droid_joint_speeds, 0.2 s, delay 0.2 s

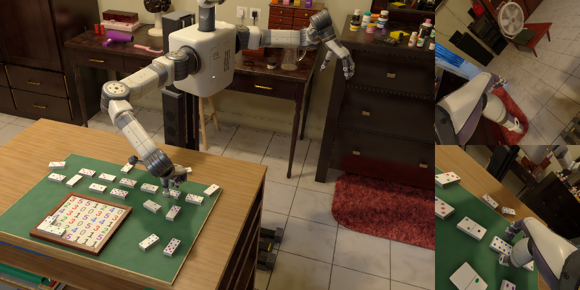R joints 87 90 -104 75 127 -96 -126, 334 -561 862, 0 4 -100, -31 95 4, 41, tips 15 18 124, 24 74 126, 6 74 126, -10 40 66, -21 39 59. L joints 83 46 -53 107 63 -100 49, 569 214 1110, 0 0 -100, -100 0 0, 96, tips 15 12 123, 21 -106 124, 4 -106 125, -13 -107 122, -28 -104 102. Torso joints 650. Base. Camera 1151 -1399 1814, -50 67 -55, 80 60 2

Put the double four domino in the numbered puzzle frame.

[-0.01, -0.01, -0.01, 0.00, 0.01, 0.02, 0.00, 0.76, 0.000, 0.012, 0.000, 0.000, -0.023, 0.000, 0.000, -0.023, 0.000, 0.000, 0.000, 0.000, 0.000, 0.000, 0.000, 0.00, 0.00, 0.00, 0.00, 0.00, 0.00, 0.00, 0.00, 0.000, 0.000, 0.000, 0.000, 0.000, 0.000, 0.000, 0.000, 0.000, 0.000, 0.000, 0.000, 0.000, 0.000, 0.000, 0.000, 0.000, 0.000, 0.00]
